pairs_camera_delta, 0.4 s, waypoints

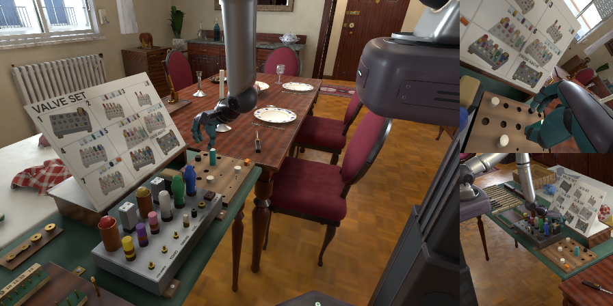R -82 -34 825, -11 75 65, -71 -52 48, 31, tips 15 24 124, 24 70 125, 6 70 125, -10 40 66, -21 40 59. Base. Camera 558, 2 -87 -49

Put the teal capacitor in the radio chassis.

position x=+12 y=-36 z=+89 rotation rx=-3.4 ry=-27.7 rz=-14.1 grip=+1 thumb thumb_x=+0 thumb_y=+0 thumb_z=+0 index index_x=+0 index_y=+0 index_z=+0 middle middle_x=+0 middle_y=+0 middle_z=+0 ring ring_x=+0 ring_y=+0 ring_z=+0 little little_x=+0 little_y=+0 little_z=+0 | base forward=+0 left=+0 turn_left=+0.0
